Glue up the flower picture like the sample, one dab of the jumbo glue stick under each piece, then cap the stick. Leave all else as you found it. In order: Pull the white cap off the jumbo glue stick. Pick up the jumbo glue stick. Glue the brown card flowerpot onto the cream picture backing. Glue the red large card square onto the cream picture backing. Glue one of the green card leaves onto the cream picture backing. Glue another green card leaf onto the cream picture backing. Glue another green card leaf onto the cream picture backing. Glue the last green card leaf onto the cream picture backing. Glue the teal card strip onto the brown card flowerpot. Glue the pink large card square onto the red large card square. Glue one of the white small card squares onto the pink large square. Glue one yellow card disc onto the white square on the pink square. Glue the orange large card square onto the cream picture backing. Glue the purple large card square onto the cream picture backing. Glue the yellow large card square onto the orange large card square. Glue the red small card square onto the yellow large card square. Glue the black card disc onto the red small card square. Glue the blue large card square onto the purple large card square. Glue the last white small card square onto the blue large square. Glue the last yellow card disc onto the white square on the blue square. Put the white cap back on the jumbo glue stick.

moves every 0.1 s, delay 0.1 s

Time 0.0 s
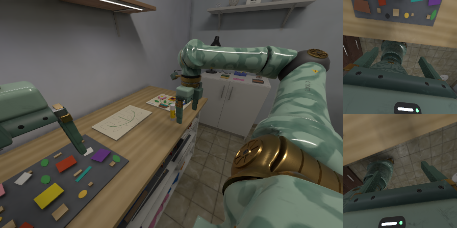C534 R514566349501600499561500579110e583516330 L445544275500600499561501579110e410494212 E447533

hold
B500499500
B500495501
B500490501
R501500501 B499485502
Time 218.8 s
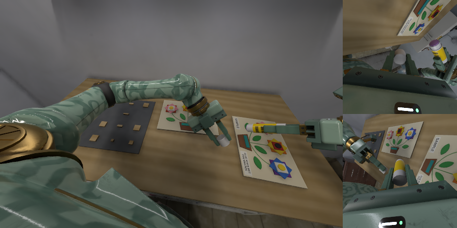C549 R567574300436559549577549541029e621552203 L539585297563557448574435518030e432568332 E532549

R483495497507499517500 L494483511487495487500
R483494497507499518500 L493483511487495487500
R483493497507498517500 L493484511487496488500
R483494497507498517500 L493484512487496488500
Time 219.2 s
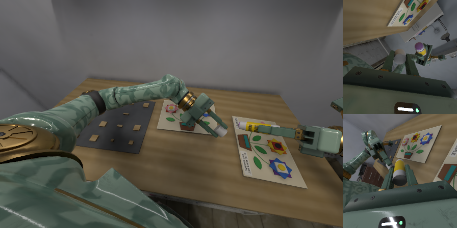C549 R560572299423535553561562549029e619561200 L536578302575533443559428536030e423574328 E532549

R484494497507499517500 L493483512487495488500
R484494496507499516500 L493484511487495488500
R486495496506498514500e486530497 L494486509489496489500
R490497498505499511500e486527499 L495490507492497492500
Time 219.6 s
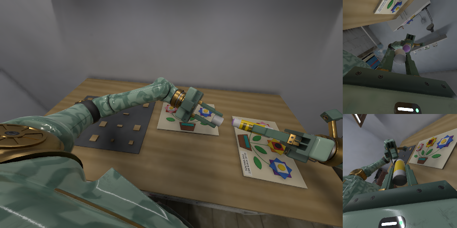C549 R553569298416510554545569557029e614572198 L533571307583509445544428554030e418580322 E532549

R494498499503500507500e490518499 L497493505495498495500
R497498499
R499499499500500501500
hold
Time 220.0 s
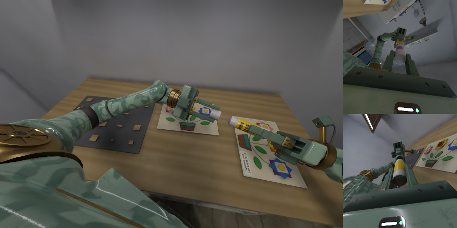C549 R551568298416500554538571559029e612577198 L532569309585500447538429560030e417582320 E532549

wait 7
R499500499
hold
R499499500
hold
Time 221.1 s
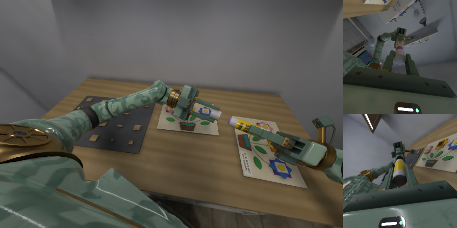C549 R551569298416500554538571559029e612577198 L532569309585500447538429560030e417582320 E532549

R498499500
R492500504e495507507
R485500508e491512513
R486499508
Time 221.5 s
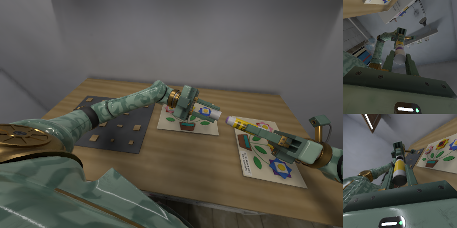C549 R547569300416500554538571559029e610580201 L532569309585500447538429560030e417582320 E532549

R491499506
R493499503
R494499503
R493500504
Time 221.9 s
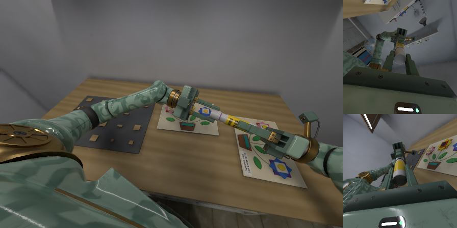C549 R544568302416500554538571559029e609581204 L532569309585500447538429560030e417582320 E532549

R493500504
R495499502
hold
hold
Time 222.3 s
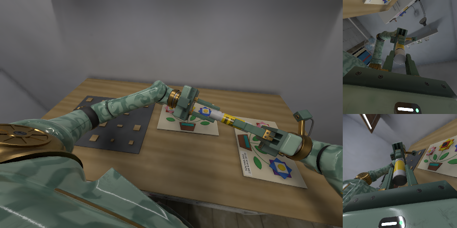C549 R542569303416500554538571559029e608581205 L532569309585500447538429560030e417582320 E532549

hold
R499500500 L501499499
R497500501 L502499498
R496499502 L503499497
R496499502 L503499497
R495500502 L505500496
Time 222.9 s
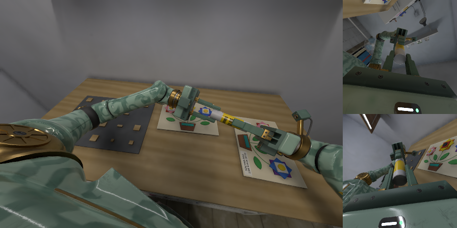C549 R542569304416500554538571559029e608581206 L533569309585500447538429560030e418582320 E532549

R493500503 L506500494
R492500503 L507500493
R491500504 L507499493
L508499493
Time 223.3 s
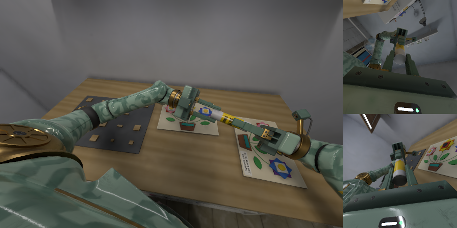C549 R542569304416500554538571560029e608582206 L533569309585500447538429560030e418582320 E532549

hold
R490500503
hold
R490500503500499500500
R492500503 L506500493
R493500502 L505500494
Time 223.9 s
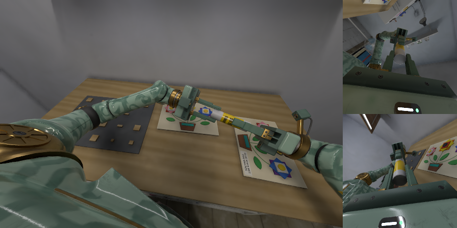C549 R542569304415500553538571560029e608582206 L533569309585500447538429560030e418582320 E532549

R495500501 L503500496
R497500500 L501499497
R498499499 L500499498
R500499499 L499499499
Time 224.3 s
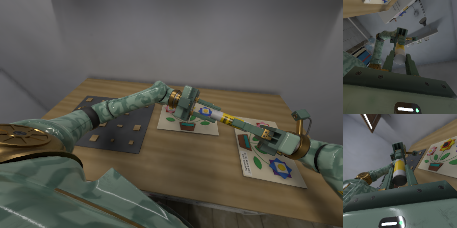C549 R541568304415499553537571560029e608582206 L533569309585500447538429560030e418582320 E532549

L499500500
hold
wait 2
R501500499500500500521
hold
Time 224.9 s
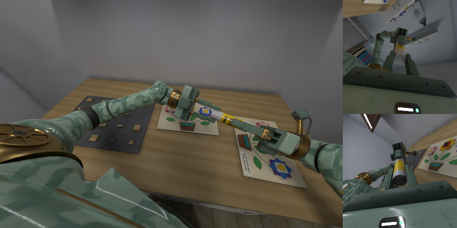C549 R542569304415500553537571560031e608582206 L533569309585500447537429560030e418582320 E532549

hold
hold
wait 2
R502499498 L498499501
R507499495 L493499503
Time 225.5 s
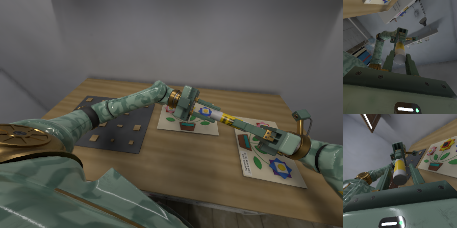C549 R542569303415500553537571560050e608582206 L532569309585500447538429560030e417582320 E532549

R517499489 L489499505
R527499482 L487499507
R536500477 L491501504501501501500
R541499474e500500469 L498503498505502504500
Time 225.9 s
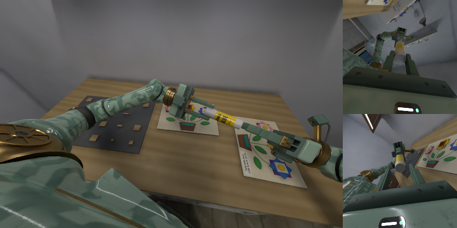C549 R551569298415500553538571560050e609580200 L528569312585501447538429559030e414581319 E532549

R543499473e494506471 L505505492508503508500
R543500473e492508475 L508507487511504511500
R541500474e493507480 L509508486513505512500
R539500476e494506485 L509508487513505512500
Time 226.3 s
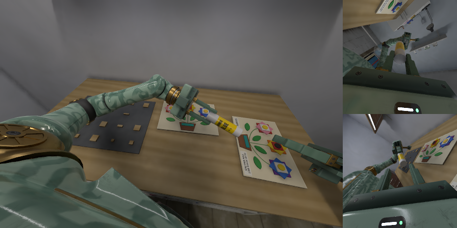C549 R572569285416500554538571559050e607582185 L531573307579522443552427545030e418574326 E532549

R532499480e494506491 L509508486513504512500
R521499486e494507496 L508508486513504513500e521484514
R510500493e495506500 L508507486513505513500
R504500498 L508507487513505513500
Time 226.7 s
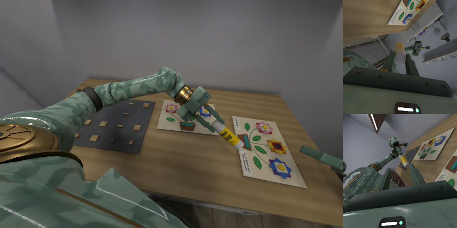C549 R582569278415500553538571560050e605585183 L535576301569547445568432526030e427567332 E532549

L508508488514505512500
L508508487513505512500
L507507487513504512500
L507506488513504513500
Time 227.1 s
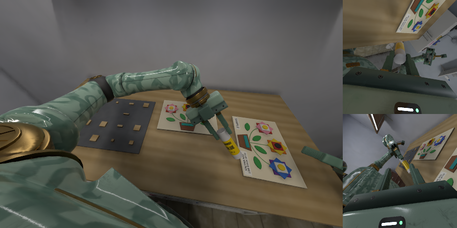C549 R582569278415500553537571560050e605585183 L538580296554569453581442508030e439558336 E532549

L507506488513505513500
L508507488513505512500
L507507488513505512500
L507506488513504512500
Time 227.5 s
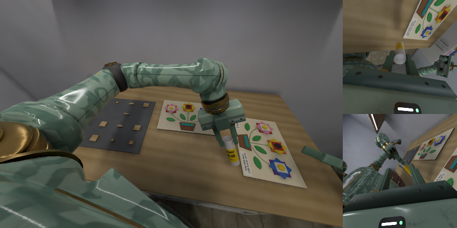C549 R582569278415500553537571560050e605585183 L541583291537586465590458491030e455548338 E532549

L507505488514504513500
L507505489514505513500
L507505489513505512500
L507505489513505512500
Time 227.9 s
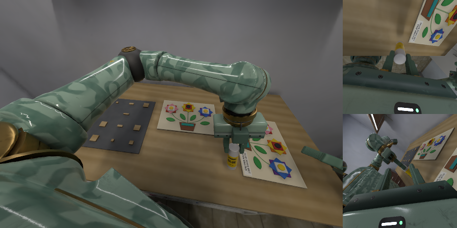C549 R582569278415500553537571560050e605585183 L544586286517597482595479478030e473536333 E532549

L506508489512504512500e538483481
L506514490512504511500
L505519493509503508500
L503521496
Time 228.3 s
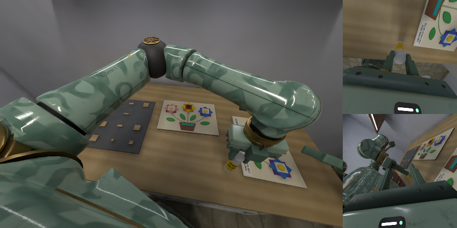C549 R582569278415500553537571560050e605585183 L547592283501600499596499471030e488531325 E532549

L500517499501501500500
L499511500
L499506499500500500500
hold
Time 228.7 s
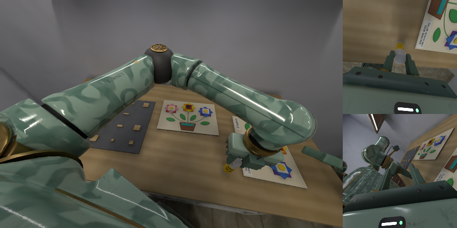C549 R582569278415500553537571560050e605585183 L547598282500600500595500470030e489535324 E532549

L500500500500500500520
hold
hold
hold
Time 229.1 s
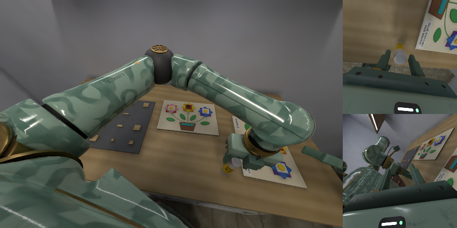C549 R582569278415500553537571560050e605585183 L547598282500600500595500470050e489535324 E532549

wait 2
L499494499
L499487499
L499475499
L499466499e498478499
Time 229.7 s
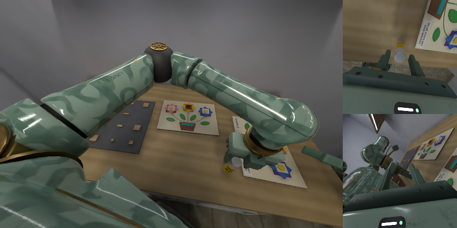C549 R582569278415500553537571560050e605585183 L547594282500600500595500470050e489530324 E532549

L500462500e498476498
L500463500e498475497
L499472499e498480497
L500482499e500489497
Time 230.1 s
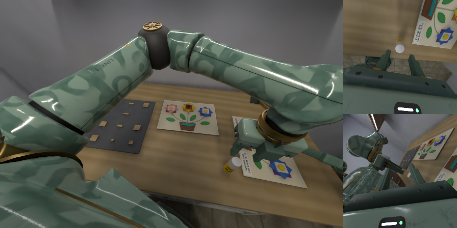C549 R582569278415500553537571560050e605584183 L547578282501600500595499470050e487520323 E532549

L500492500e500496499
hold
L499500500
hold
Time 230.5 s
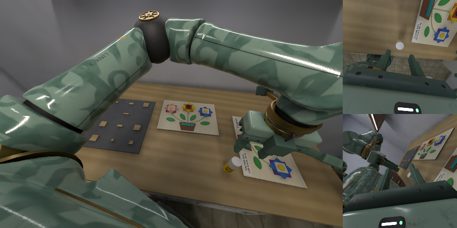C549 R582569278415500553537571560050e605585183 L547575282500600500595500470050e487519323 E532549

hold
hold
hold
hold
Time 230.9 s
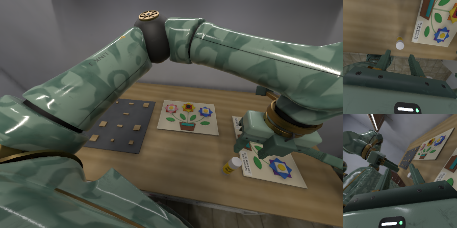C549 R582569278415500553537571560050e605585183 L547575282500600500595500470050e487519323 E532549

hold
hold
hold
hold
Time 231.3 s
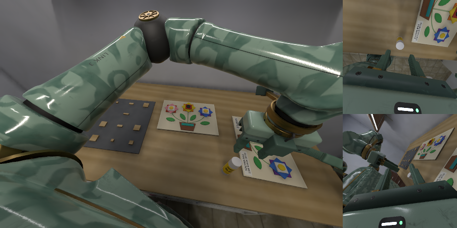C549 R582569278415500553537571560050e605585183 L547575282500600500595500470050e487519323 E532549

hold
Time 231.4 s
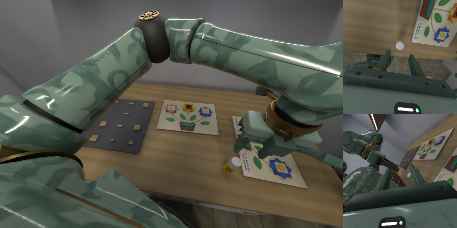C549 R582569278415500553537571560050e605585183 L547575282500600500595500470050e487519323 E532549

hold
hold
hold
hold
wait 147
done
